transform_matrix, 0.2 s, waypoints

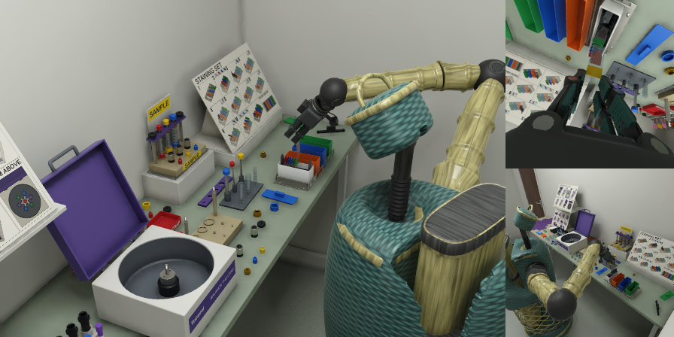R 648 -258 1003, 60 11 -79, -38 91 -17, 25. Base. Camera -598 977 1922, 66 -55 -52, -65 -76 -2
matrix: -0.699 -0.382 0.604 0.648 -0.405 0.908 0.106 -0.258 -0.589 -0.170 -0.790 1.003; gripper: 0.025
base: 0.000 0.000 0.000

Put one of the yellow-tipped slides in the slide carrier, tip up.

matrix: -0.698 -0.383 0.606 0.650 -0.411 0.906 0.098 -0.262 -0.586 -0.180 -0.790 0.975; gripper: 0.022
